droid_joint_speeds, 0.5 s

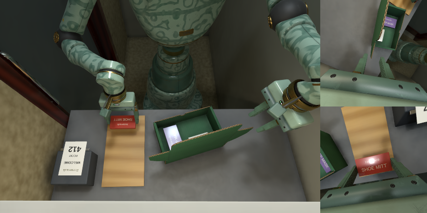R joints 10 42 -17 120 69 -116 84, 406 -324 925, 29 -8 -95, -25 -97 0, 94. L joints 71 -2 -29 53 98 -139 -4, 583 51 1090, -4 -27 -96, -100 -1 5, 35. Torso joints 415. Base. Camera 708 -246 1597, -43 9 -90, 26 96 -2

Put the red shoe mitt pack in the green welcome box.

[0.30, -0.13, -0.15, -0.16, 0.09, -0.14, -0.06, 0.18, 0.00, 0.00, 0.00, -0.01, 0.00, 0.00, -0.01, 0.68, 0.000, 0.000, 0.000, 0.000]
